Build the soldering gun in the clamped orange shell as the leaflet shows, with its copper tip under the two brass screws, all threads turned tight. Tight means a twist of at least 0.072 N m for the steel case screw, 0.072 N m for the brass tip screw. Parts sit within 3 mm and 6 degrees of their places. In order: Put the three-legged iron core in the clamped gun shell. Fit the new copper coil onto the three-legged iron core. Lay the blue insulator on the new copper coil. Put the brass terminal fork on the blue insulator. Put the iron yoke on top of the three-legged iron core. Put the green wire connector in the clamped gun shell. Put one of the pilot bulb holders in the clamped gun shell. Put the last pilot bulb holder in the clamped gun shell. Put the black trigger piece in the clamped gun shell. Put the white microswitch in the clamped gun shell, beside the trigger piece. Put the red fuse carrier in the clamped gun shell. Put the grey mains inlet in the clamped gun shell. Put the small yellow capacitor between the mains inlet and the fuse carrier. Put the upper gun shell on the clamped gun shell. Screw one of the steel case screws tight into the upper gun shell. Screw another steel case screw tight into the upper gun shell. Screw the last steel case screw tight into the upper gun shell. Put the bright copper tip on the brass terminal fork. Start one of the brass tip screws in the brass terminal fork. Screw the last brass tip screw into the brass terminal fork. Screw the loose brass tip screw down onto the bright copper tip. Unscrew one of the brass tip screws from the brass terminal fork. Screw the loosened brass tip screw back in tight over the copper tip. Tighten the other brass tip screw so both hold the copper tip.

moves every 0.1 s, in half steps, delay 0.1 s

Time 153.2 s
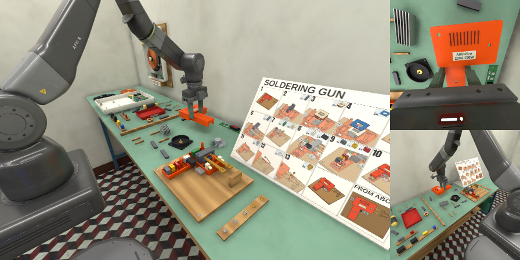C528 R498583439500600500579500561045e444460398

R486474398500566500500
R485486382500570500500
R484494376500570500500
R484498376498570499500
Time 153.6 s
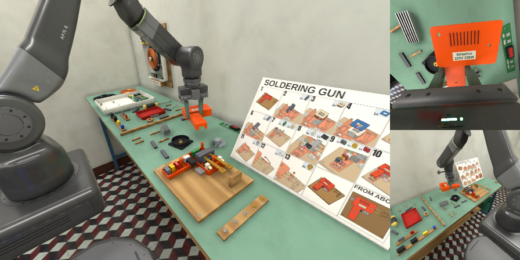C528 R496579418500600500599500517045e442450384

R484498376498570499500
R484498376500570500500
R484500376500572500500
R484506386499572502500
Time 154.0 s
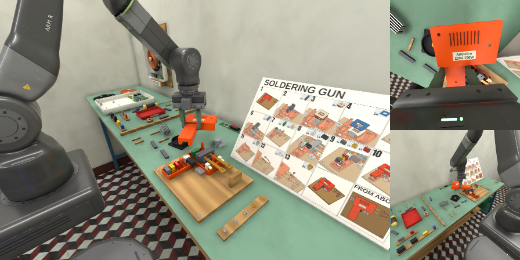C528 R494579391501600501594500465045e442445372

R487512400497568500500
R491518430498560499500
R494520457498550499500
R497514481500528500500
